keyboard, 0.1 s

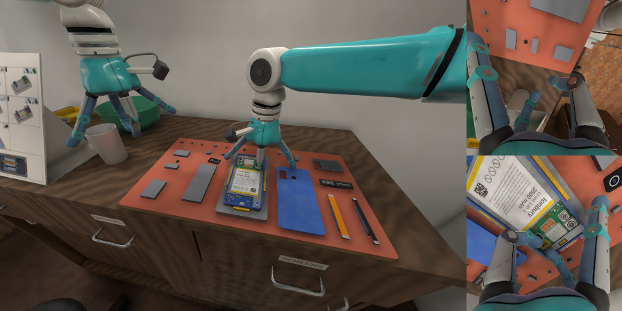R 68 259 315, 0 100 0, 20 0 98, 12, tips 0 -13 111, 86 0 117, 0 13 111, -85 0 117. L -209 149 290, 0 100 -1, 75 -1 -67, 22, tips 0 17 123, 96 0 109, 0 -18 123, -92 0 112. Base. Camera 291, 0 60 80, 100 0 0

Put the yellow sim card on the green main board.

R> r1 z3 L> x1
